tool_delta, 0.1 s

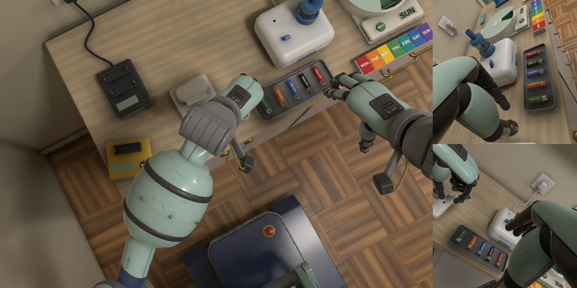R 233 696 142, 0 100 0, -47 0 88, 96, tips 15 -12 123, 21 106 124, 4 106 125, -13 107 122. L 55 793 185, -4 100 5, -61 1 -79, 9, tips 15 -29 125, 16 -63 126, 6 -44 75, -10 -40 66. Camera 930, 0 99 14, 100 0 0

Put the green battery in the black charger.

R500500500500500500500 L518464526502499516499t500500500i500499500m500500500r500500501
